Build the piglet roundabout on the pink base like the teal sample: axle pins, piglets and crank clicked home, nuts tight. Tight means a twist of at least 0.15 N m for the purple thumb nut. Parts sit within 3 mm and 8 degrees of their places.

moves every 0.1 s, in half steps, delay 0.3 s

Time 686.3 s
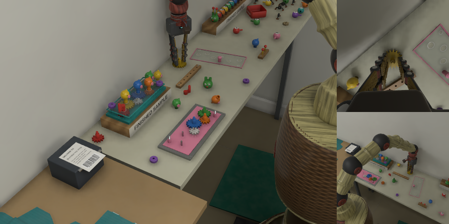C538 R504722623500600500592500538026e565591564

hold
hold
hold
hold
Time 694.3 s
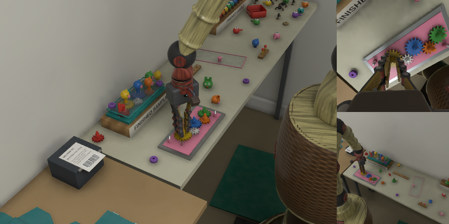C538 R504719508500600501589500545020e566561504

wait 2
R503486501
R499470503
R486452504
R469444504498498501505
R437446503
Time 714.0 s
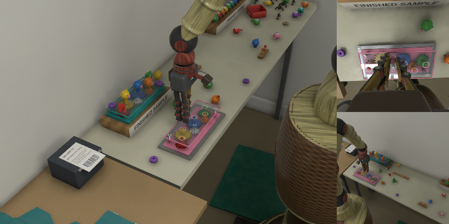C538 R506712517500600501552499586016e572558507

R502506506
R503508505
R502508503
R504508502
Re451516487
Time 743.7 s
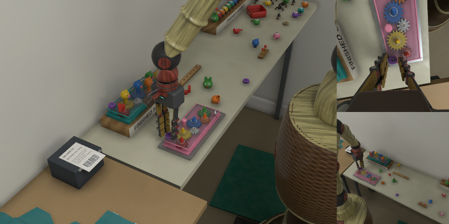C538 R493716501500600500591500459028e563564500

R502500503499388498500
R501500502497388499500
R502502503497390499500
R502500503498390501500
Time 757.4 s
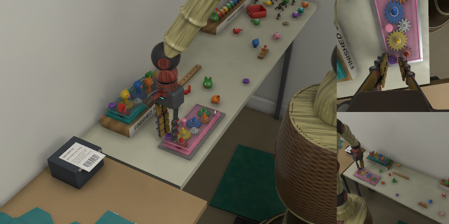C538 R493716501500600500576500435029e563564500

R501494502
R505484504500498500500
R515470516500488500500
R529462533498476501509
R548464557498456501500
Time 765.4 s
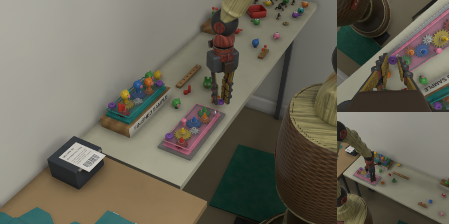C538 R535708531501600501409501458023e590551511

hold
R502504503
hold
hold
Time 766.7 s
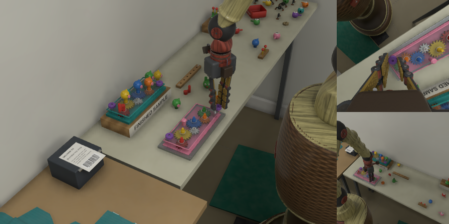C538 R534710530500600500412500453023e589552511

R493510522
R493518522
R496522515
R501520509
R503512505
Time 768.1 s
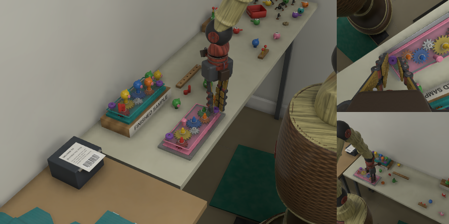C538 R532715533500600500412500453023e584556515

R504506502500514500500
R504504502500528500500
R504504502500562500500
R504504502499594498500
R503504501499612498500
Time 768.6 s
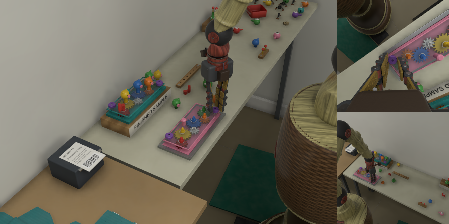C538 R532716533500600501409500459023e584556515

R503504501500616500500
R503504501500616500500
R501504502498614501500
R501504502498616501500
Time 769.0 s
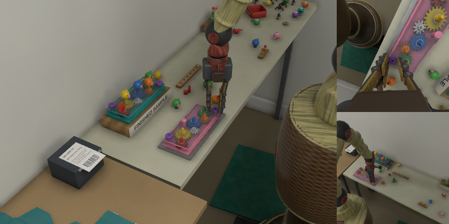C538 R532716533500600501403500523023e584556515

R501504502500616500500
R501504502500616500500
R501504502500616500500
R501504502501616502500
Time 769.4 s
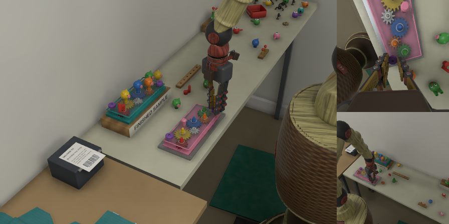C538 R532716533500600500449500586023e583556515

R501504502501616502500
R501504502501616502500
R502504503498616501500
R502504503498616501500
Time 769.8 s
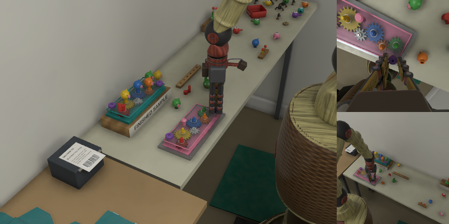C538 R532716533501600501527499596023e583556515

R502504503500616500500
R502504503501616502500
R502504503501616502500
R502504503500616500500
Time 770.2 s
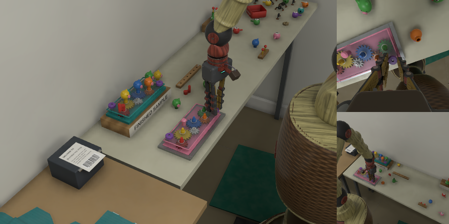C538 R532716533501600500589500546023e583556515

R502502503500614500500
R502502503500616500500
R502502503500616500500
R502502503500614500500
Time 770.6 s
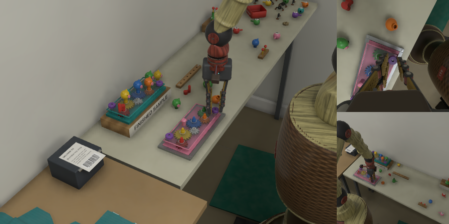C538 R532716533500600500595500468023e583556515

R502502503502614499500
R502502503502614499500
R502502503503606501500
R502502503501570502500
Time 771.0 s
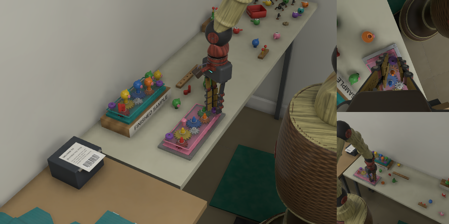C538 R532716533500600499542500409023e583556515

hold
hold
R504502502500500500500
hold
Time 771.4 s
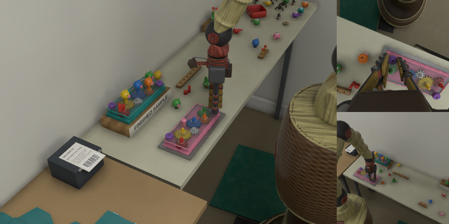C538 R532716533500600500482500402023e584556515

Re456504491
hold
R502502503
hold
hold
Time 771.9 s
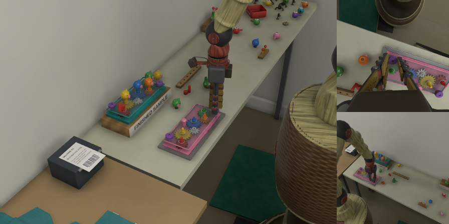C538 R532716533500600500481500402023e583555515

hold
R502502503500500500510
R502502503500502500505
hold
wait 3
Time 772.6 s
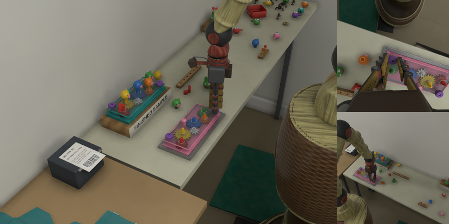C538 R532716533500600500481500402026e583555516

hold
hold
R504502502497494499500
R504500502497482499500
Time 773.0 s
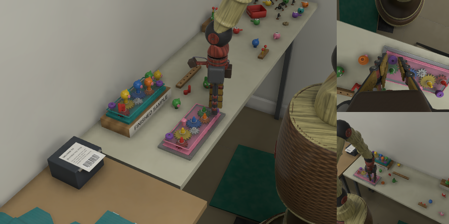C538 R532716533500600501481501402028e583555515

R502500503498446501500
R502500503498412501500
R504502502498392501500
R502502503498388501500
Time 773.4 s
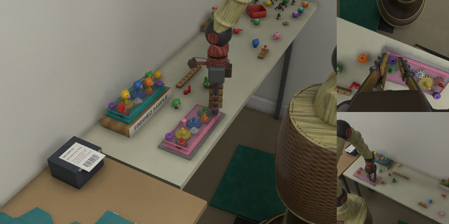C538 R532716533500600500497500400028e583555515

R502502503497388499500
R503502505497388499500
R505502504498388501500
R504502502498388501500
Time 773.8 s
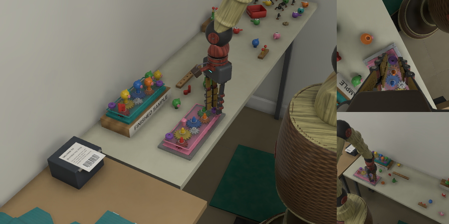C538 R532716533500600500568500427028e583555515

R504500502498388501500
R502502503498388501500
R502502503498388501500
R502502503499388498500
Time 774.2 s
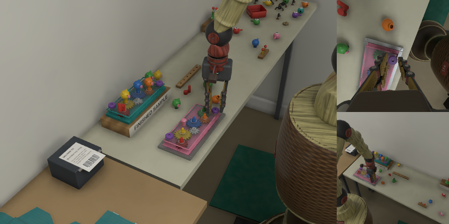C538 R532716533500600500600500507028e583555515

R502502503499386498500
R502502503498386501500
R505502504498388501500
R505500504497388499500
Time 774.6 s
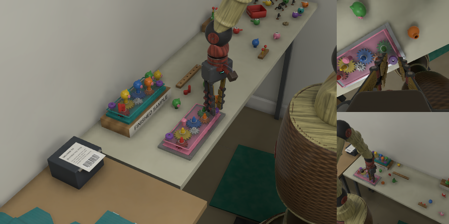C538 R532716533500600501572499569028e583556515

R502502503497388499500
R502502503498388501500
R504502502498388501500
R504502502498388501500
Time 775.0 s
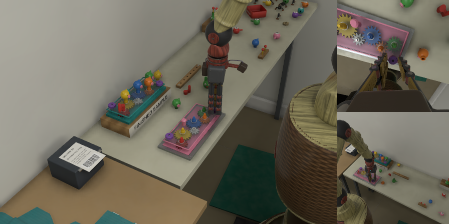C538 R532716533500600500501500600028e583556515

R502502503497388499500
R502502503497388499500
R502500503498388501500
R504502502498388501500
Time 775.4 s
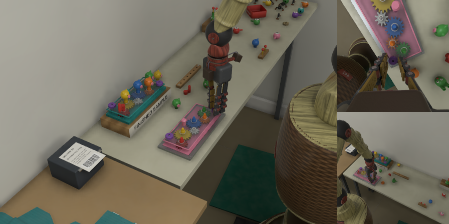C538 R532716533500600500430500571028e583556515

R504502502498388501500
R502502503498388501500
R502502503498388501500
R502502503498394501488e466506489
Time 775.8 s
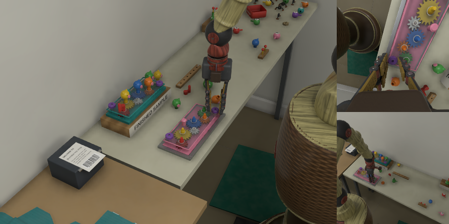C538 R532716533500600500400500500028e583556515

R502502503498432501500
hold
R505504504500504500500
R505504504500520500500
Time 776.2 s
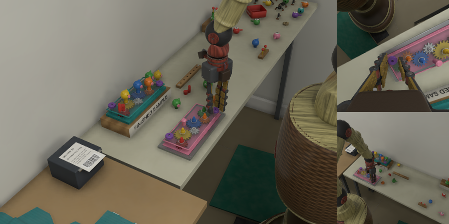C538 R532716533500600500423500436028e582555516

R504502502500554500500
R502502503499588498500
R502502503500608500500
R502502503500612500500
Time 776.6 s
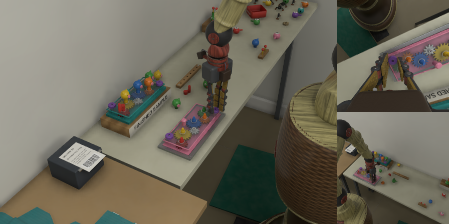C538 R532716533500600500414500450023e582555516

R504502502500612500490
R501502502500610500500
R501502502500610500500
R501502502500612500500
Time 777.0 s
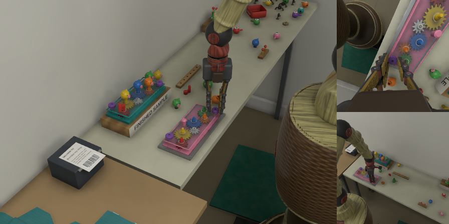C538 R532716533500600500403500524023e582555516

R501502502500612500500
R501502502500612500500
R501502502500610500500
R501502502501610502500
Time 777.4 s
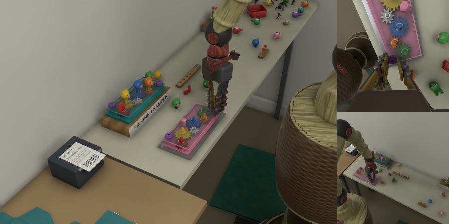C538 R532716533501600500449500586023e582555516

R501502502501612502500
R501502502501612502500
R501502502498612501500
R501502502500610500500
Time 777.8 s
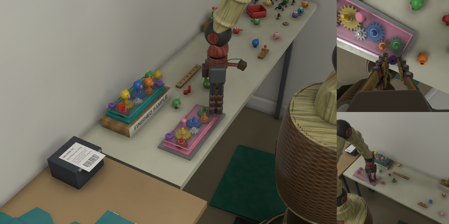C538 R532716533501600501525499597023e582555516

R501502502500610500500
R502502503501612502500
R502502503501612502500
R502502503501612502500
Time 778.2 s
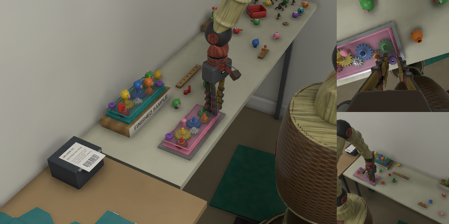C538 R532716533501600500586499551023e582556516

R502502503500610500500
R502502503500610500500
R502502503501612502500
R502500503501612502500
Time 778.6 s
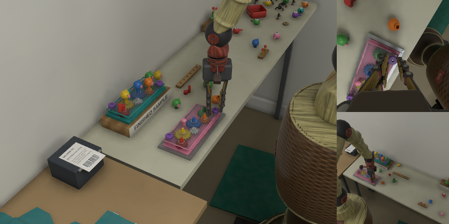C538 R532716533501600500597500475023e582556516

R502500503500612500500
R502502503500610500500
R502502503500610500500
R502500503502604499510
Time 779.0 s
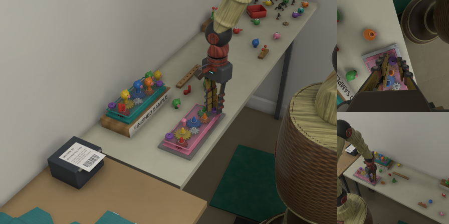C538 R532716533500600500550500414023e582556516

R502500503502568499505
R504500502501528502500
hold
R504502502500500500500
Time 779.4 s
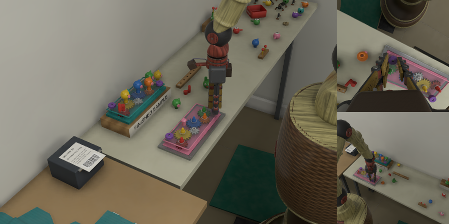C538 R532716533501600500485500401023e582556516

hold
hold
hold
hold
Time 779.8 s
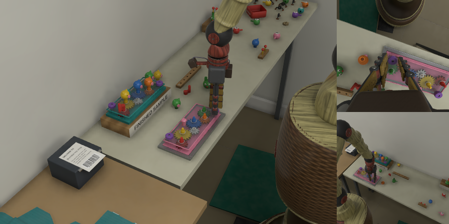C538 R532716533500600500483500402028e582555516

R502500503498494501500
R502500503498482501500
R502500503498448501500
R504502502499412498500
R504502502499392498500
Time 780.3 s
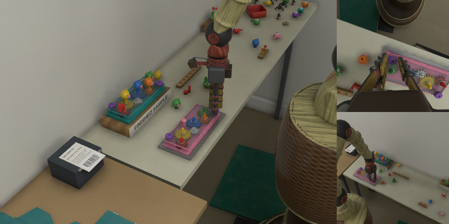C538 R532716533500600500486500401028e583555516

R502502503498388501500
R503500505497388502500
R505500504497388499500
R502502503497388499500
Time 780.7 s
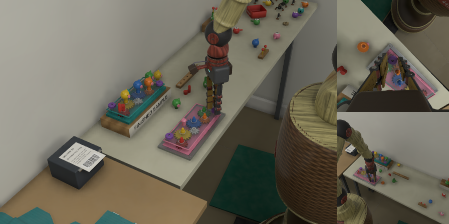C538 R532716533501600501545500411028e582555515

R502502503498388501500
R502502503498390501500
R504502502498390501500
R502502503497388499500
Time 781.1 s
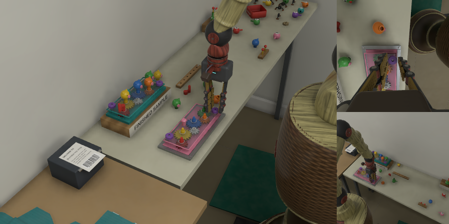C538 R532716533500600500595500469028e583555516

R503502505497388499500
R502502503498388501500
R504502502498388501500
R504500502498388501500
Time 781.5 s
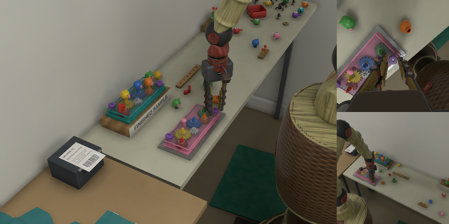C538 R532716533500600500589500546028e582555516

R502500503498388501500
R502502503498388501500
R502502503499388498500
R504502502499388498500
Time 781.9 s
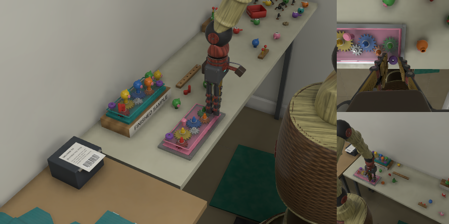C538 R532716533500600500530500595028e583555516

R502502503498388501500
R505502504498388501500
R505502504498390501500
R502502503497390499500
